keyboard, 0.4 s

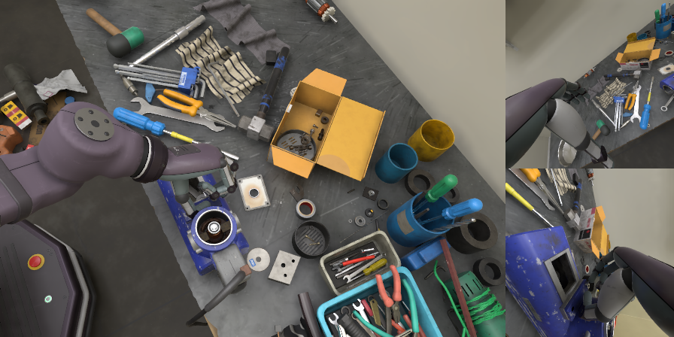R -20 587 199, 39 82 -42, 73 0 68, 7, tips 15 25 121, 16 60 123, 7 35 79, -9 32 69, -22 32 62. L -286 356 488, 0 100 0, -87 0 -49, 114, tips 15 24 137, 21 -109 141, 4 -109 140, -13 -110 136, -28 -111 118. Camera 690, 6 91 41, 100 -7 0

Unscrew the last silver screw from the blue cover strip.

R> a3 f1 s2 e33 z2 thumb 1 -1 0
